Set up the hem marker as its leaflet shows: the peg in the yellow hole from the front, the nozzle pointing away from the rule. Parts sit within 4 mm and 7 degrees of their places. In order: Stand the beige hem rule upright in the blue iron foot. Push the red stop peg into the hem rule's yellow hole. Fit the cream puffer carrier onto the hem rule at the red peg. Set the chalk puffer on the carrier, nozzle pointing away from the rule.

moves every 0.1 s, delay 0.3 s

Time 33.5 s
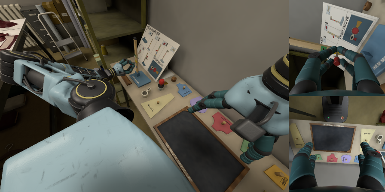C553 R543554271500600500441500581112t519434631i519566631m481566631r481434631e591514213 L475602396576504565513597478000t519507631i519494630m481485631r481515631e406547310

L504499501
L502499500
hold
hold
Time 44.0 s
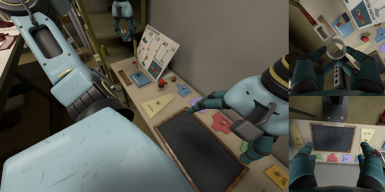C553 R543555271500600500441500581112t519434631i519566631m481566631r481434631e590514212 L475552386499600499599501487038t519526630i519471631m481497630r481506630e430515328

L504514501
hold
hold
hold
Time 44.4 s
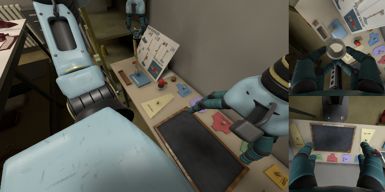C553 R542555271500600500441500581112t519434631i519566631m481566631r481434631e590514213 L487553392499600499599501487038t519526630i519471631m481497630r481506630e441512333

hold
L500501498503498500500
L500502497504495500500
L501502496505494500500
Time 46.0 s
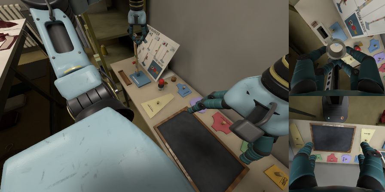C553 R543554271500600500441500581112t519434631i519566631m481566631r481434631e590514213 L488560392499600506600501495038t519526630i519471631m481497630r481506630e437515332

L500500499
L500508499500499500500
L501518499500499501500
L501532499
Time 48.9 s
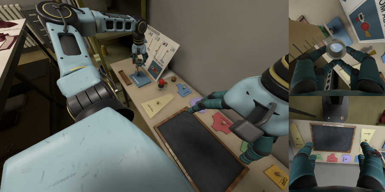C553 R543555271500600500441500581112t519434631i519566631m481566631r481434631e590514212 L489596392499600506600502496038t519526630i519471631m481497630r481506630e434527337

L499498498t500505500i500495500m500494500r500506500
L499497498t500516500i500485500m500473500r500526500
L500488493i500487500m500471500r500526500
L503479487t500506501i500495500
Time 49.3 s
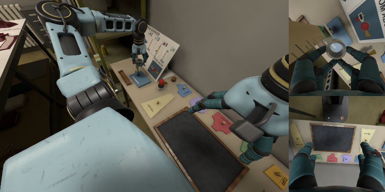C553 R543555271500600500441500581112t519434631i519566631m481566631r481434631e590514213 L489596391499600506600502496044t519529630i519468631m481494631r481509631e434526337

L512471477500503500500t500496500i500504499
L523470469499509500500i500507500
L540482465498522501500t500496500m500498500e515493505
L555499464497535501500e528496513
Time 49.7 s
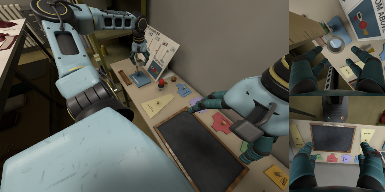C553 R543555271500600500441500581112t519434631i519566631m481566631r481434631e590514212 L490591389499600506600502496067t519541631i519458631m481467631r481534631e434525336

L563517468497544501500e541496518
L563529474497547501500
L555535481497543500500
L545536486497537498500
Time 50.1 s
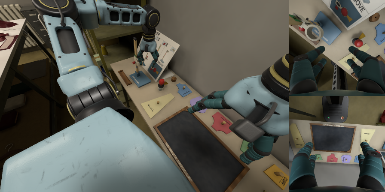C553 R543554271500600500441500581112t519434631i519566631m481566631r481434631e591514213 L505586378498600505594503466056t519536631i519464631m481464631r481536631e438521337

L531532491497529497500
L519526495498522497500
L509516497499513498500
hold
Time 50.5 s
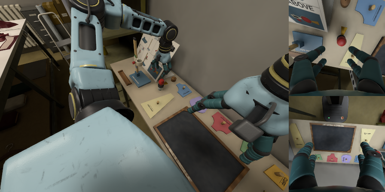C553 R542554271500600500441500581112t519434631i519566631m481566631r481434631e590514213 L523598372498600502566502425055t519536631i519464631m481464631r481536631e455519342

hold
hold
hold
L500511499t500495500i500505500m500505500r500495500
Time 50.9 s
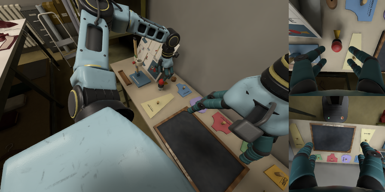C553 R542554271500600500441500581112t519434631i519566631m481566631r481434631e590514213 L527604371500600500554500416055t519536631i519464631m481464631r481536631e460522344

L500522500
L500529500t500495500i500505500m500505500r500495500
L500529499t500495500i500505500m500505500r500495500
L500524499t500495500i500505500m500505500r500495500
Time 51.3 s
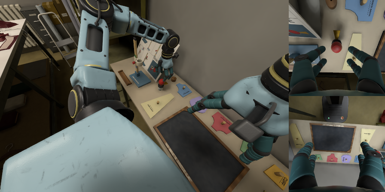C553 R542554271500600500441500581112t519434631i519566631m481566631r481434631e590514213 L527606371500600500554500416051t519534631i519466631m481466631r481534631e460522345

L499517498t500495500i500505500m500505500r500495500
L499509498t500495500i500505500m500505500r500495500
Lt500495500i500505500m500505500r500495500
Lt500495500i500505500m500506500r500495500
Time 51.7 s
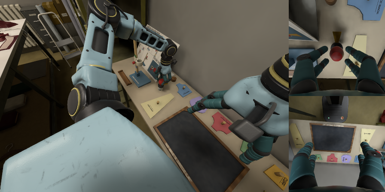C553 R542554271500600500441500581112t519434631i519566631m481566631r481434631e590514213 L527616371500600500554500416040t519528631i519471631m481472631r481529631e464525346

Lt500495500i500505500m500505500r500495500
L500499499t500495500i500505500m500505500r500495500
Lt500495500i500505500m500505500r500495500
Lt500495500i500505500m500503500r500495500
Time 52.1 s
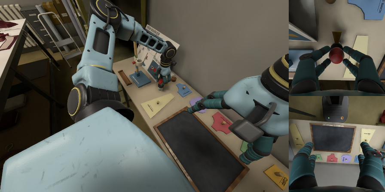C553 R542554271500600500441500581112t519434631i519566631m481566631r481434631e590514213 L527618371500600500554500416028t519521631i519477631m481478631r481523631e464526346

Lt500501500i500501500m500500499r500498500
Lt500496498i500507497m500508497r500495498
L499498499t500492497i500513495m500514495r500489496
L499488499t500488495i500517493m500518493r500484493
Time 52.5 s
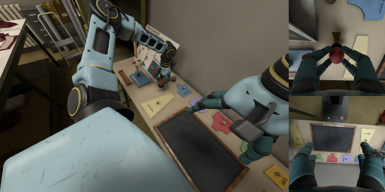C553 R542554271500600500441500581112t519434631i519566631m481566631r481434631e590514213 L527618371500600500554500416020t519518632i519481632m481480632r481519631e464526346

L498476498500501500500t500489496r500484494
L493466496500510500500m500516494
L484460494500520500500
L470456495500531500500
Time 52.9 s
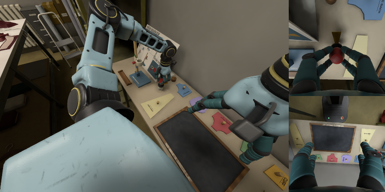C553 R542554271500600500441500581112t519434631i519566631m481566631r481434631e590514212 L527616371500600500554500416017t519516630i519483630m481482630r481517630e464526346

L459454497500538501500
L455454501500540501500
L456455507500539501500
L460457513500537502500
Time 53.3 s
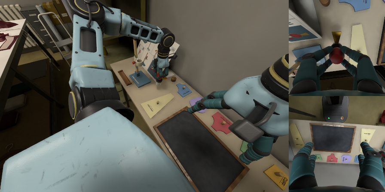C553 R542554271500600500441500581112t519434631i519566631m481566631r481434631e590514213 L520601370501600501530500404017t519516630i519483630m481483630r481517630e453524344

L464459517500535502500
L467461521500532502500
L470463524500531502500
L473466527500529502500
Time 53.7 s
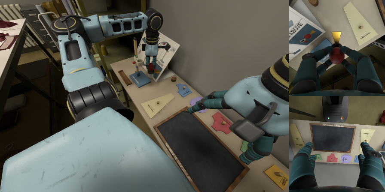C553 R543554271500600500441500581112t519434631i519566631m481566631r481434631e591514213 L506585374502600501482501402017t519516630i519483630m481483630r481517630e436535341

L476468529500528502500
L479471530501528501500
L483476531501527501500
L487487528501526501500
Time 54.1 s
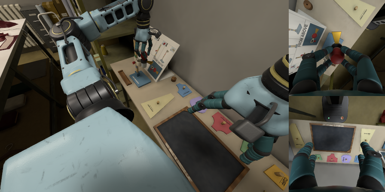C553 R543554271500600500441500581112t519434631i519566631m481566631r481434631e590514212 L495573383502600499447500415017t519516630i519483630m481483630r481517630e434538340

L491498523501524501500
L495509514501517500500
L497515506
L499513501
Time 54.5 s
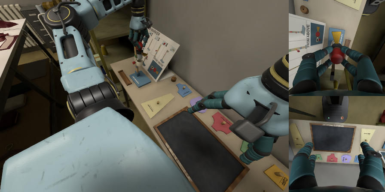C553 R543554271500600500441500581112t519434631i519566631m481566631r481434631e590514213 L489566394501600499422500437017t519516630i519483630m481483630r481517630e437529340

hold
hold
hold
hold
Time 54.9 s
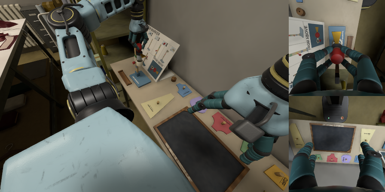C553 R543554271500600500441500581112t519434631i519566631m481566631r481434631e590514212 L489571397501600499416500446017t519516630i519483630m481483630r481517630e438530340

L499500497501500501500
L500502495502500502500
L500503495502500502500
L501503495502500502500
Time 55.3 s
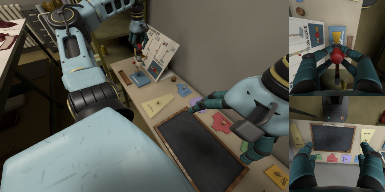C553 R543554271500600500441500581112t519434631i519566631m481566631r481434631e590514212 L489571397501600500416500446017t519516630i519483630m481483630r481517630e438530340

L500504496
L500506497
L500508498
L500510498
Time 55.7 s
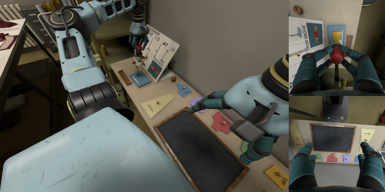C553 R543554271500600500441500581112t519434631i519566631m481566631r481434631e590514212 L489572396498600502416499446017t519516630i519483630m481483630r481517630e437531340

L501513497501500501500
L501515496
L501515496502500501500
L501513497
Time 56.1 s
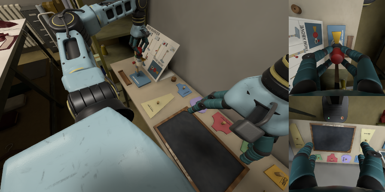C553 R543554271500600500441500581112t519434631i519566631m481566631r481434631e590514212 L489576395498600502416499446017t519516630i519483630m481483630r481517630e437533341

L500510498
L500506498t499491497i501515495m501515495r501485494
hold
hold
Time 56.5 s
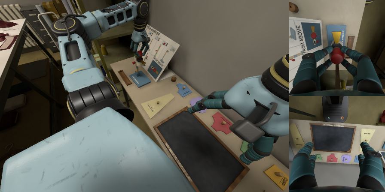C553 R543554271500600500441500581112t519434631i519566631m481566631r481434631e590514212 L490581395496600504416499446017t519516630i519483630m481483630r481517630e436536341

L499499498i501515494m501516494r501485494
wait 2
L500499499i501515494m501516494r501485494
L501499499i501515494m501516494r501485494
Li501515494m501516494r501485494
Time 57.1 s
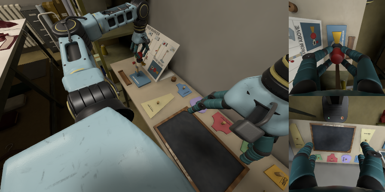C553 R543554271500600500441500581112t519434631i519566631m481566631r481434631e590514212 L490583395497600504416499446017t519516630i519483631m481482631r481517630e435537341

Li501515494m501516494r501485494
Li501515494m501516494r501485494
Li501515494m501516494r501485494
Li501515494m501516494r501485494
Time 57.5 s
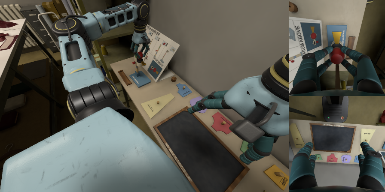C553 R543554271500600500441500581112t519434631i519566631m481566631r481434631e590514212 L490583395496600504416499446018t519517630i519483631m481482631r481518630e436536341

Lt499493498i501511496m501512496r501488496
Lt500498499i500504499m500504499r500496499
L499498498t500501500i500499500m500499500r500501500
Lt500503500i500497500m500497500r500503500
Lt500505500i500495500m500495500r500505500
Lt500518500i500482500m500483500r500518500
L500497498t500531499i500470499m500471499r500530499
L501488497t500535500i500464500m500465500r500536500
L501478495t500531500i500467499m500467499r500529500
L503467492m500478499r500521500
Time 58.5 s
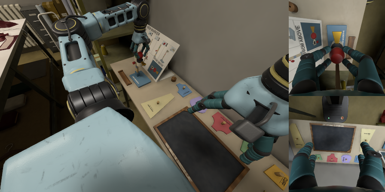C553 R543554271500600500441500581112t519434631i519566631m481566631r481434631e590514212 L490582395496600504416499446032t519524631i519476631m481476631r481524631e436536341

L508463487i500489499
L522470475499500499500
L538482462m500499500
L550493457498501499500
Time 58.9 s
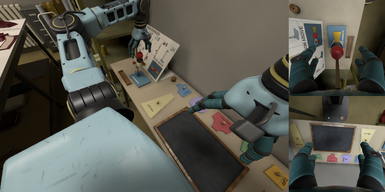C553 R543554271500600500441500581112t519434631i519566631m481566631r481434631e590514212 L491576394497600504416499446109t519563631i519438631m481438631r481560631e436533340

L555499460
L553501468498500498500
L547501476
L537500484498500497500
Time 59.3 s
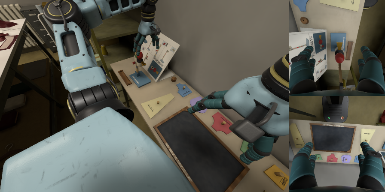C553 R543554271500600500441500581112t519434631i519566631m481566631r481434631e590514213 L502568384497600503416499446111t519566631i519434631m481434631r481566631e441524340

L528499490
L516499495
hold
hold
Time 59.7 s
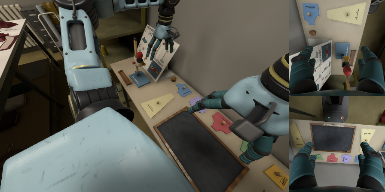C553 R542554271500600500441500581112t519434631i519566631m481566631r481434631e590514213 L519568375497600502416499446111t519566631i519434631m481434631r481566631e452516340

hold
hold
hold
hold
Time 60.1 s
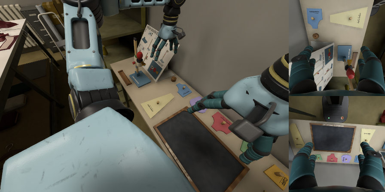C553 R542554271500600500441500581112t519434631i519566631m481566631r481434631e590514213 L524568374499600501416500446111t519566631i519434631m481434631r481566631e455515340

hold
hold
L500499498
hold
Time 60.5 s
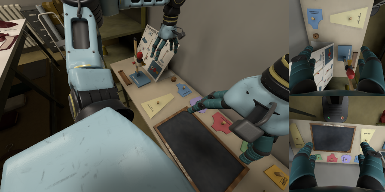C553 R542554271500600500441500581112t519434631i519566631m481566631r481434631e590514213 L524568374499600501416500446111t519566631i519434631m481434631r481566631e455515340

hold
hold
hold
